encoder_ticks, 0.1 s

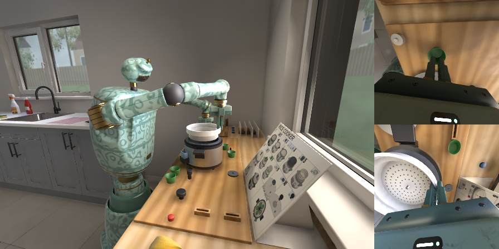R joints 119 -8 -102 51 -103 109 -83, 566 56 216, -1 1 -100, 97 26 0, 5. L joints 116 80 -115 109 118 -95 -48, 438 433 76, 0 0 -100, 97 -26 0, 9. Torso joints 250. Base. Camera 615 -840 457, -24 94 -24, 97 24 -3
3398,1962,893,2627,876,3293,1100,5,3372,2953,743,3284,3392,967,1504,9,250,0,0,2048

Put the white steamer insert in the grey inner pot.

3373,1970,927,2639,837,3299,1110,0,3368,2951,741,3282,3389,971,1502,9,252,0,0,2048
